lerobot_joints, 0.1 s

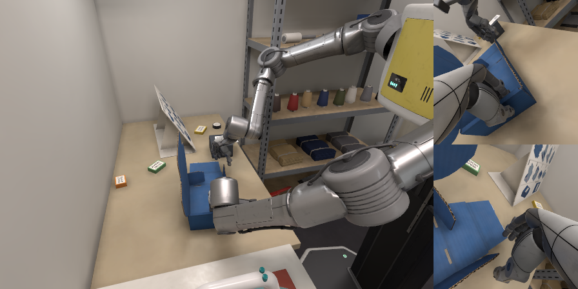R joints 57 46 -96 94 42 -81 133, 609 -300 78, -14 -1 -99, 54 -84 -7, 64, tips 12 11 134, 25 91 136, 7 91 135, -11 91 132. L joints 61 24 -99 48 -39 32 90, 644 8 53, 7 1 -100, -4 100 1, 3, tips 17 -39 134, 25 -58 135, 6 -59 135, -12 -58 131. Torso joints 914. Base. Camera 691 599 700, -5 -86 -51, -100 6 0
{"right_j1.pos": 57.0, "right_j2.pos": 46.0, "right_j3.pos": -96.4, "right_j4.pos": 93.9, "right_j5.pos": 41.8, "right_j6.pos": -81.5, "right_j7.pos": 132.6, "right_grip.pos": 62, "right_thumb_x.pos": 12.1, "right_thumb_y.pos": 10.7, "right_thumb_z.pos": 133.6, "right_index_x.pos": 24.8, "right_index_y.pos": 91.1, "right_index_z.pos": 135.5, "right_middle_x.pos": 7.0, "right_middle_y.pos": 91.2, "right_middle_z.pos": 134.9, "right_ring_x.pos": -11.3, "right_ring_y.pos": 91.3, "right_ring_z.pos": 131.5, "left_j1.pos": 60.9, "left_j2.pos": 23.7, "left_j3.pos": -99.2, "left_j4.pos": 48.2, "left_j5.pos": -39.4, "left_j6.pos": 31.7, "left_j7.pos": 90.5, "left_grip.pos": 3, "left_thumb_x.pos": 16.6, "left_thumb_y.pos": -38.7, "left_thumb_z.pos": 133.7, "left_index_x.pos": 25.4, "left_index_y.pos": -57.8, "left_index_z.pos": 135.3, "left_middle_x.pos": 6.5, "left_middle_y.pos": -58.7, "left_middle_z.pos": 135.1, "left_ring_x.pos": -11.8, "left_ring_y.pos": -58.4, "left_ring_z.pos": 131.2, "t1.pos": 913.8, "forward.pos": 0.0, "left.pos": 0.0, "turn_left.pos": 0.0}

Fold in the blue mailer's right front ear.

{"right_j1.pos": 56.5, "right_j2.pos": 44.6, "right_j3.pos": -97.6, "right_j4.pos": 91.4, "right_j5.pos": 41.3, "right_j6.pos": -79.8, "right_j7.pos": 133.1, "right_grip.pos": 62, "right_thumb_x.pos": 12.4, "right_thumb_y.pos": 10.4, "right_thumb_z.pos": 133.7, "right_index_x.pos": 24.8, "right_index_y.pos": 91.3, "right_index_z.pos": 135.5, "right_middle_x.pos": 6.9, "right_middle_y.pos": 90.5, "right_middle_z.pos": 134.8, "right_ring_x.pos": -11.3, "right_ring_y.pos": 90.6, "right_ring_z.pos": 131.5, "left_j1.pos": 60.7, "left_j2.pos": 23.4, "left_j3.pos": -99.1, "left_j4.pos": 47.6, "left_j5.pos": -39.3, "left_j6.pos": 31.9, "left_j7.pos": 90.2, "left_grip.pos": 0, "left_thumb_x.pos": 11.6, "left_thumb_y.pos": -75.7, "left_thumb_z.pos": 114.7, "left_index_x.pos": 20.2, "left_index_y.pos": -34.6, "left_index_z.pos": 123.6, "left_middle_x.pos": 6.0, "left_middle_y.pos": -51.6, "left_middle_z.pos": 131.8, "left_ring_x.pos": -11.2, "left_ring_y.pos": -53.1, "left_ring_z.pos": 129.2, "t1.pos": 912.3, "forward.pos": -0.1, "left.pos": 0.2, "turn_left.pos": 0.0}
